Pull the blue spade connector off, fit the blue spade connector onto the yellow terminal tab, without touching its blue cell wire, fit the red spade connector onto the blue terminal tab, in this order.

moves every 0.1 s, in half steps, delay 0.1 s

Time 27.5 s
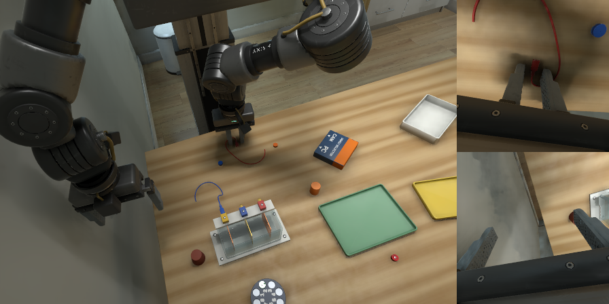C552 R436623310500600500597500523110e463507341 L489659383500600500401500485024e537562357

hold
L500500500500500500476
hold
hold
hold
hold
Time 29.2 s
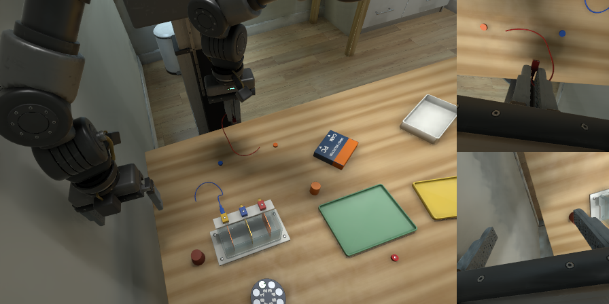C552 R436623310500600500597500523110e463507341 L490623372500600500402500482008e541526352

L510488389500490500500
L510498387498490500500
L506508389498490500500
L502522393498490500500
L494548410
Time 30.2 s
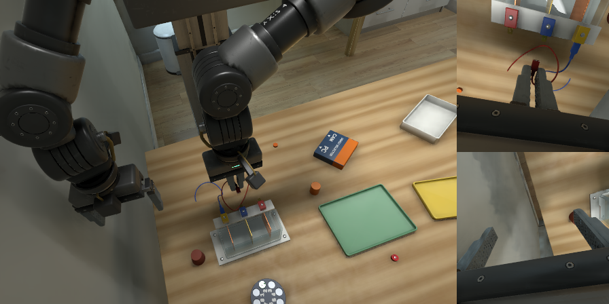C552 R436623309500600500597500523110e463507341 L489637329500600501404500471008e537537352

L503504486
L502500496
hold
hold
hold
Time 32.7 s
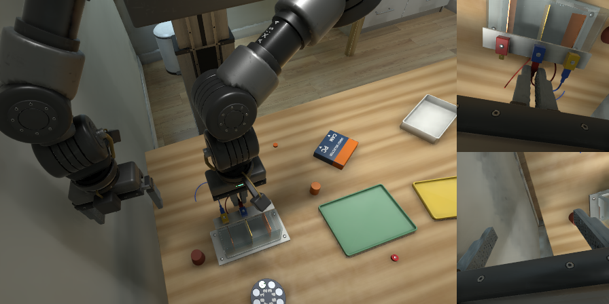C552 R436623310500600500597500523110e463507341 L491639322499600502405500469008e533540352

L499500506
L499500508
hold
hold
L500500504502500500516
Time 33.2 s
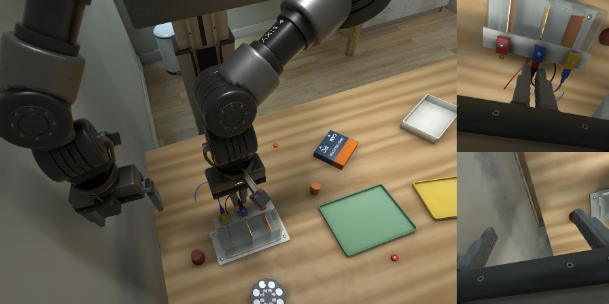C552 R436624309500600500597500523110e463507341 L491639322500600499405499468008e535539352

L500500502
L500498502
hold
L500496500
L500492500
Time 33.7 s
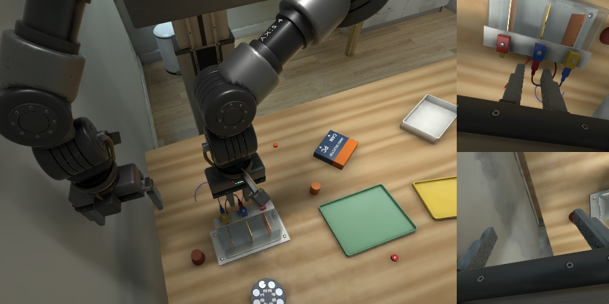C552 R436623310500600500597500523110e463507341 L491639322500600500405500468024e535539352

L500472500
L500448500
L500424500
L500414502
L500422500
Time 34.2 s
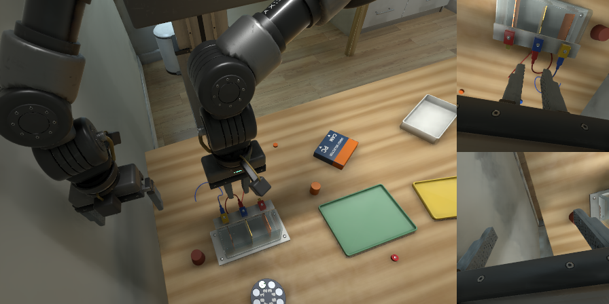C552 R436623310500600500597500523110e463507341 L491627322500600500405500468024e537532352

L500442500
L500468500
hold
hold
hold
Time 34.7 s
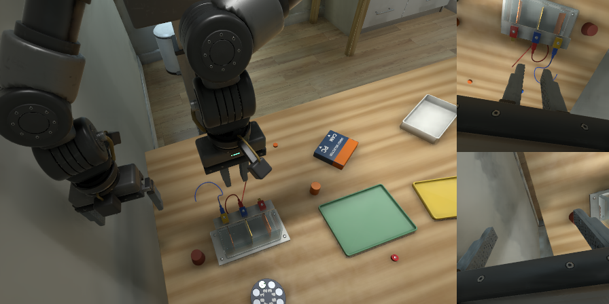C552 R436623310500600500597500523110e463507341 L491616322500600500405500468024e538523352

hold
hold
hold
hold
hold
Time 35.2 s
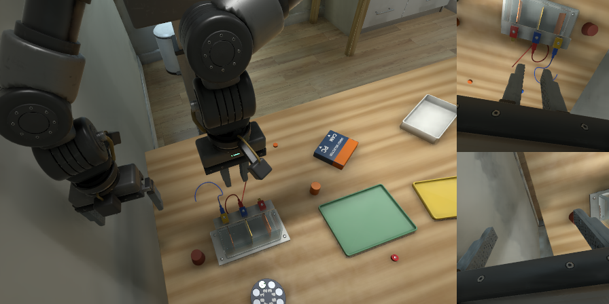C552 R436623310500600500597500523110e463507341 L491617322500600500405500468024e538523352

hold
hold
hold
hold
hold
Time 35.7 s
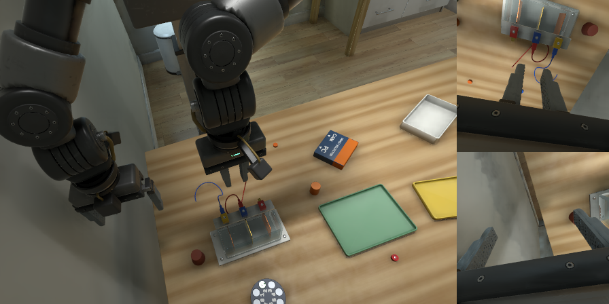C552 R436623310500600500597500523110e463507341 L491617322500600500405500468024e538523352

done
